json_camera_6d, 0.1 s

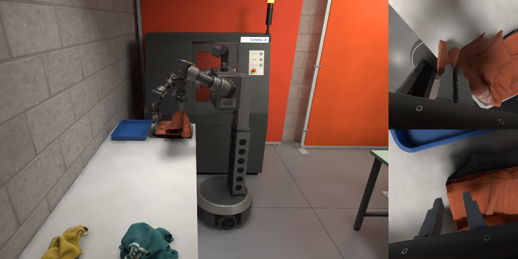R -317 -21 2194, -1 92 38, 0 -38 92, 32. L -99 -152 1995, -1 92 39, -64 -30 70, 4. Base. Camera 934, 1 -92 -39
{"right": {"position": [-0.317, -0.021, 2.194], "rotation": [-1.000, -0.005, -0.005, -0.002, -0.384, 0.923], "gripper": 0.032}, "left": {"position": [-0.099, -0.152, 1.995], "rotation": [-0.765, 0.240, -0.598, -0.644, -0.304, 0.702], "gripper": 0.004}, "base": [0.000, 0.000, 0.000]}

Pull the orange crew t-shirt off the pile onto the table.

{"right": {"position": [-0.318, 0.001, 2.204], "rotation": [-1.000, -0.005, 0.001, 0.003, -0.378, 0.926], "gripper": 0.032}, "left": {"position": [-0.099, -0.152, 1.995], "rotation": [-0.764, 0.241, -0.599, -0.645, -0.303, 0.701], "gripper": 0.000}, "base": [0.000, 0.000, 0.000]}
